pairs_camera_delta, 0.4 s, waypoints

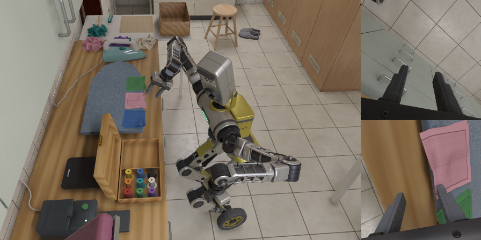R -150 -143 1617, -56 62 55, -82 -33 -46, 50. L 130 335 1181, -3 71 70, 53 61 -59, 40. Base. Camera 1128, 3 -71 -70

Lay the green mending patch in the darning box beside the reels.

R: position x=-17 y=-75 z=+79 rotation rx=+0.8 ry=-1.5 rz=+0.4 | L: position x=+0 y=+0 z=+0 rotation rx=+0.0 ry=+0.0 rz=+0.0 | base forward=+0 left=+0 turn_left=+0.0
